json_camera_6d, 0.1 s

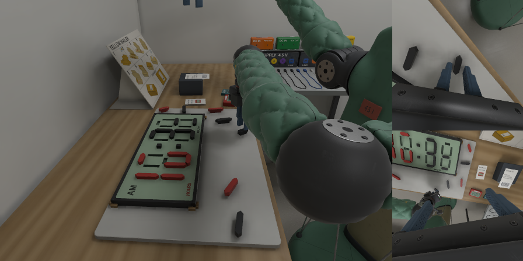R -12 -396 772, 3 87 50, -33 -46 82, 110. L 157 -22 828, 3 87 50, 51 41 -76, 24. Camera 450, -3 -87 -50
{"right": {"position": [-0.012, -0.396, 0.772], "rotation": [-0.943, 0.190, -0.275, -0.333, -0.461, 0.823], "gripper": 0.110}, "left": {"position": [0.157, -0.022, 0.828], "rotation": [0.862, -0.275, 0.426, 0.506, 0.414, -0.757], "gripper": 0.024}}

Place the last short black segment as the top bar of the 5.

{"right": {"position": [-0.012, -0.396, 0.772], "rotation": [-0.943, 0.190, -0.274, -0.333, -0.461, 0.823], "gripper": 0.110}, "left": {"position": [0.157, -0.016, 0.832], "rotation": [0.862, -0.275, 0.425, 0.506, 0.413, -0.757], "gripper": 0.024}}
